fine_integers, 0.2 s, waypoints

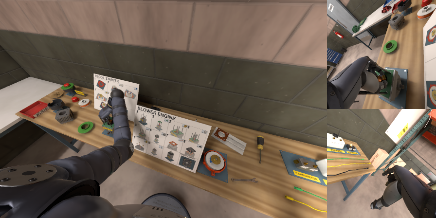R 69 -769 1056, 17 -29 -94, 47 -81 34, 62, tips 15 -6 124, 15 99 125, 6 44 74, -10 40 66, -22 40 59. L 474 504 961, -2 0 -100, 58 -81 -1, 9, tips 15 -29 124, 15 -64 125, 6 -44 74, -10 -40 66, -22 -39 59. Base. Camera 128 22 1555, 66 19 -72, 27 -96 0
6925,-76862,105590,27090,7286,1223,6200,1474,-550,12432,1513,9931,12535,613,4370,7415,-987,4046,6578,-2175,3950,5925,47411,50421,96133,-29847,-9587,246,945,1487,-2924,12395,1507,-6386,12543,634,-4350,7402,-984,-3981,6567,-2153,-3890,5937,0,0,0

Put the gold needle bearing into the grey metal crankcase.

6895,-76847,105607,27087,7284,1227,6174,1437,-537,12435,1510,9947,12541,614,4371,7426,-991,4039,6557,-2157,3952,5933,47353,50286,96027,-29866,-9591,231,870,1487,-3024,12395,1507,-6186,12443,625,-4377,7411,-991,-3989,6596,-2140,-3891,5975,-1,1,1
